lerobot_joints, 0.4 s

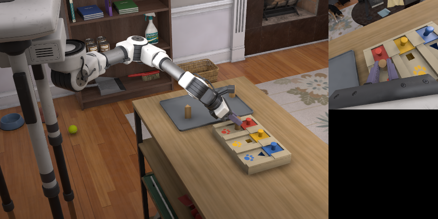R joints -50 85 99 114 142 67 -75, 839 -63 70, 71 -2 -71, -2 -100 0, 21. Torso joints 629. Base. Camera 374 -1357 966, 12 84 -53, 99 -16 -4
{"j1.pos": -49.6, "j2.pos": 85.1, "j3.pos": 99.2, "j4.pos": 113.8, "j5.pos": 141.6, "j6.pos": 66.9, "j7.pos": -75.5, "grip.pos": 19, "t1.pos": 629.3, "forward.pos": 0.0, "left.pos": 0.0, "turn_left.pos": 0.0}

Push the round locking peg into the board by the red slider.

{"j1.pos": -49.6, "j2.pos": 84.6, "j3.pos": 99.7, "j4.pos": 113.5, "j5.pos": 142.3, "j6.pos": 66.7, "j7.pos": -75.7, "grip.pos": 13, "t1.pos": 629.3, "forward.pos": -0.2, "left.pos": 0.1, "turn_left.pos": 0.0}
